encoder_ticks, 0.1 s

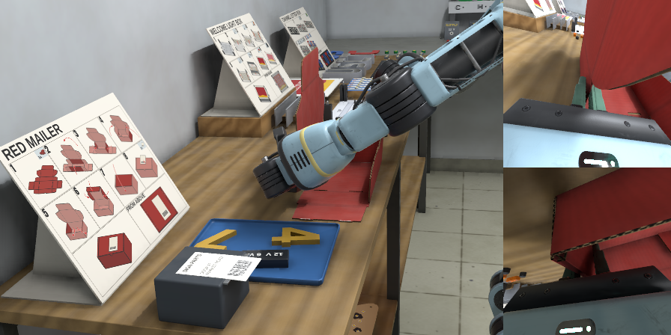R joints 46 23 -63 108 12 -87 -113, 457 -87 40, 53 1 -85, 4 100 4, 21. L joints 70 25 -91 40 -12 73 -122, 522 117 53, -8 -98 -21, -100 8 -1, 7. Torso joints 495. Base. Camera 165 1534 541, 31 -90 -31, -95 -31 -6
2571,2314,1336,3275,2184,1057,764,21,2841,2337,1015,2501,1909,2879,666,7,495,0,0,2048

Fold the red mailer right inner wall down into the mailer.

2584,2327,1325,3274,2199,1076,725,36,2843,2333,1012,2504,1905,2880,665,4,495,0,0,2048
